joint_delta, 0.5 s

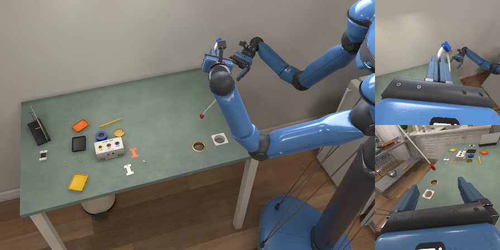R joints 40 22 81 74 -103 99, 560 -345 270, 47 82 -31, 87 -50 0, 94. L joints 4 51 106 75 -96 141, 601 39 657, 26 -95 -20, -95 -20 -26, 6. Torso joints 845. Base. Camera 467 1068 1402, 15 -66 -74, -98 -22 0

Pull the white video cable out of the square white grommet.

L551558350430559425494 B500500500
